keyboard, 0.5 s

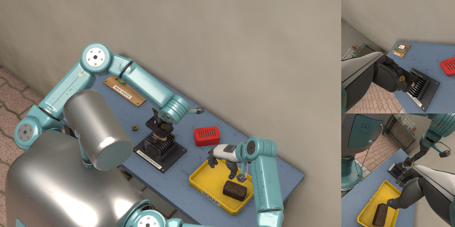R 177 1499 976, 0 100 0, -75 -1 66, 53, tips 15 13 125, 21 81 125, 4 80 126. L -4 1504 1163, 1 100 0, 46 -1 -89, 26, tips 15 -26 124, 21 -67 126, 4 -67 125. Base. Camera 1680, 1 78 63, 100 -1 0

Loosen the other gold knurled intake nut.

L> d1 s3 e61 x1
